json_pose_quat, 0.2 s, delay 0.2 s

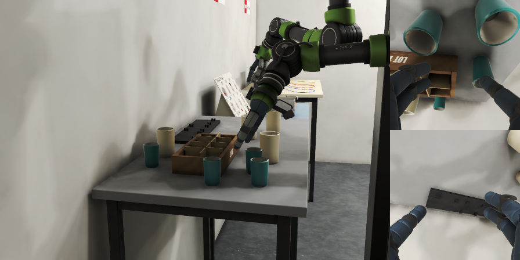R 303 -498 193, 39 15 -91, -27 96 4, 77, tips 0 -48 146, 12 47 147, -12 46 147. L 391 206 106, 44 -13 -89, 25 97 -2, 64, tips 0 41 145, 12 -40 146, -12 -40 146. Base. Camera 452 1235 355, 6 -98 -21, -100 -5 -2
{"right": {"position": [0.303, -0.498, 0.193], "rotation": [0.210, -0.128, 0.968, 0.049], "gripper": 0.077, "thumb": [0.000, -0.048, 0.146], "index": [0.012, 0.047, 0.147], "middle": [-0.012, 0.046, 0.147]}, "left": {"position": [0.391, 0.206, 0.106], "rotation": [0.234, 0.122, 0.964, -0.038], "gripper": 0.064, "thumb": [0.000, 0.041, 0.145], "index": [0.012, -0.040, 0.146], "middle": [-0.012, -0.040, 0.146]}, "base": [0.000, 0.000, 0.000]}

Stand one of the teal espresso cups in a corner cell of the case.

{"right": {"gripper": 0.078, "middle": [-0.012, 0.047, 0.147]}, "left": {"position": [0.347, 0.260, 0.095], "rotation": [0.248, 0.123, 0.960, -0.034], "gripper": 0.065, "thumb": [0.000, 0.042, 0.145], "middle": [-0.012, -0.040, 0.147]}}
